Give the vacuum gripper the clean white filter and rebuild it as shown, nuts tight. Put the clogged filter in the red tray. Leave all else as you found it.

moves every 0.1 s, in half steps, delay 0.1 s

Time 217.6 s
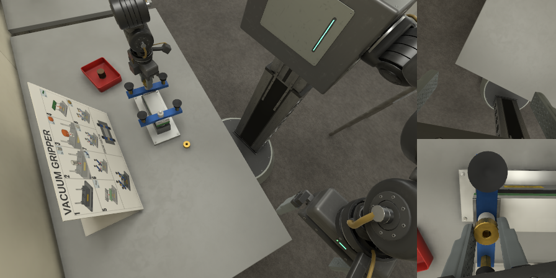C563 R466675390500600500565500424027e446583442 L557604255500600500433500574110e616526273

R500500500
hold
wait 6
R500502500500496500511
R500504500500486500500e498488496
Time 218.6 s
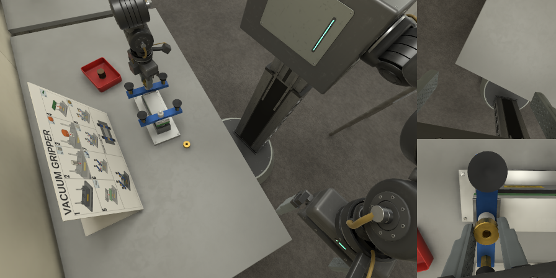C563 R466675390500600500564500424027e446583442 L557604255500600500433500574110e616526273

R500504500500450500500e500476492
R500502500500408500500
R500500500500380500500
R500498500500370500500
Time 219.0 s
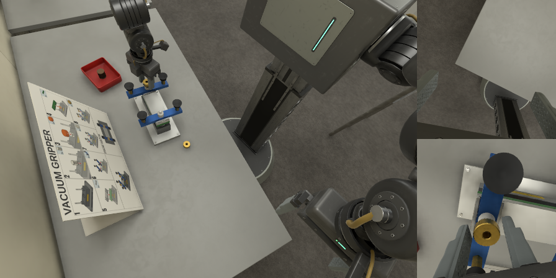C563 R466676390500600500584500446038e446580441 L557604255500600500433500574110e616526273

R500498502500366500500e500486498
R500498502500366500500
R500500500500366500500
R500500500500366500500
